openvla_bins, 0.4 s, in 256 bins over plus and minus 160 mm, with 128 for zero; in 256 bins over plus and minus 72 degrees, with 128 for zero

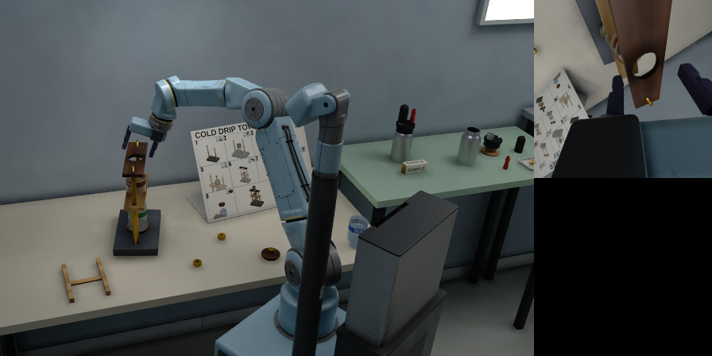R -339 -74 1871, -37 82 42, -92 -28 -26, 68. Base. Camera 1159, 6 -87 -49

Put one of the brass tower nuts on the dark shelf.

115 111 88 122 147 132 119 128 128 128
